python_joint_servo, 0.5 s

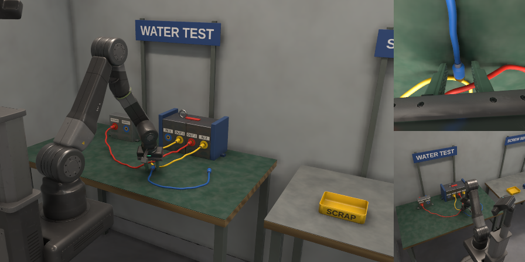R joints 8 43 100 38 18 -62, 537 -73 15, 39 14 -91, -34 94 0, 38. Torso joints 433. Base. Camera -797 -866 712, 87 37 -32, 40 -92 2
arm.servo_j([0.137, 0.750, 1.751, 0.664, 0.322, -1.086])
arm.gripper.move(0.038)
torso.move(0.433)
base.move(0.000, 0.000, 0.000)

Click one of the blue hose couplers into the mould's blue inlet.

arm.servo_j([0.133, 0.752, 1.748, 0.664, 0.315, -1.086])
arm.gripper.move(0.000)
